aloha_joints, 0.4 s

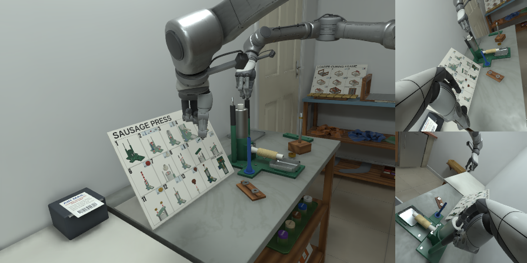R joints 91 51 -79 93 126 -56 -45, 644 -56 1017, 0 3 -100, -11 99 3, 22, tips 15 30 134, 26 69 135, 6 68 135, -11 47 61. L joints 74 115 -80 124 122 -42 -30, 471 467 1022, 0 0 -100, -71 70 0, 20, tips 16 -25 122, 17 -76 123, 7 -47 80, -11 -43 71. Torso joints 692. Base. Camera 108 899 1202, 63 -72 -30, -77 -64 -7
[1.290, 2.005, -1.399, 2.169, 2.133, -0.740, -0.532, 0.19, 0.016, -0.025, 0.122, 0.017, -0.076, 0.123, 0.007, -0.047, 0.080, -0.011, -0.043, 0.071, 1.580, 0.891, -1.380, 1.629, 2.192, -0.980, -0.782, 0.21, 0.015, 0.030, 0.134, 0.026, 0.069, 0.135, 0.006, 0.068, 0.135, -0.011, 0.047, 0.061, 0.692, 0.000, 0.000, 0.000]

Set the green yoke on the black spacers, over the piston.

[1.290, 2.006, -1.398, 2.170, 2.132, -0.740, -0.530, 0.19, 0.016, -0.025, 0.122, 0.017, -0.076, 0.123, 0.007, -0.047, 0.080, -0.011, -0.043, 0.071, 1.631, 1.009, -1.401, 1.865, 2.152, -0.894, -0.609, 0.54, 0.012, 0.013, 0.134, 0.025, 0.088, 0.135, 0.006, 0.088, 0.135, -0.011, 0.043, 0.070, 0.692, 0.000, 0.000, 0.000]
